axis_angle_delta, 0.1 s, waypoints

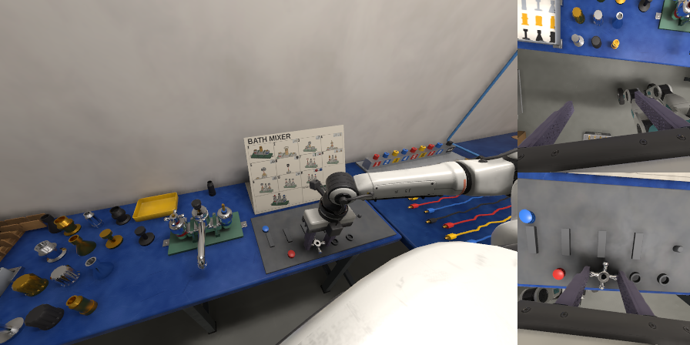R 295 -351 26, 0 0 -100, -33 -94 0, 58. L 320 360 311, 0 0 -100, 0 -100 0, 128. Base. Head -30 40. Camera 144 -42 572, 66 -38 -64, -50 -87 0

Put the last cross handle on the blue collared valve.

right position: 0.5 0.9 2.0; gripper: 5.2
left position: 0.0 0.0 0.0
base: 0.0 0.0 0.0
head: 0.1 0.0
